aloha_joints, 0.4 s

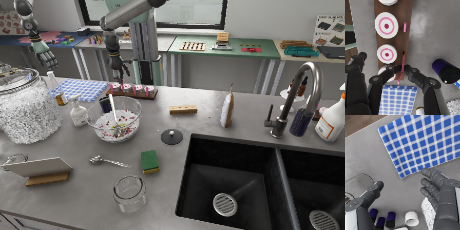R joints 109 69 -120 106 -76 3 53, 469 -425 1095, 0 0 -100, 30 95 0, 78, tips 0 -50 145, 23 46 147, 0 46 147, -23 47 147. L joints 95 12 -116 103 -66 -1 1, 452 28 1025, 0 2 -100, 100 2 0, 0, tips 0 10 145, 23 -78 145, 0 -7 146, -23 -89 140. Torso joints 925. Base. Camera 1440 570 1597, -77 -18 -62, -21 98 -3
[1.658, 0.202, -2.021, 1.790, -1.149, -0.014, 0.018, 0.00, 0.000, 0.010, 0.145, 0.023, -0.078, 0.145, 0.000, -0.007, 0.146, -0.023, -0.089, 0.140, 1.896, 1.200, -2.093, 1.844, -1.323, 0.051, 0.922, 0.62, 0.000, -0.050, 0.145, 0.023, 0.046, 0.147, 0.000, 0.046, 0.147, -0.023, 0.047, 0.147, 0.925, 0.000, 0.000, 0.000]

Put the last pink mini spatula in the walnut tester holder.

[1.640, 0.200, -2.031, 1.777, -1.135, -0.032, 0.008, 0.00, 0.000, 0.001, 0.141, 0.023, -0.078, 0.145, 0.000, 0.007, 0.141, -0.023, -0.089, 0.140, 1.895, 1.200, -2.093, 1.842, -1.323, 0.051, 0.920, 0.62, 0.000, -0.049, 0.145, 0.023, 0.046, 0.147, 0.000, 0.047, 0.147, -0.023, 0.046, 0.147, 0.926, 0.000, 0.000, 0.000]
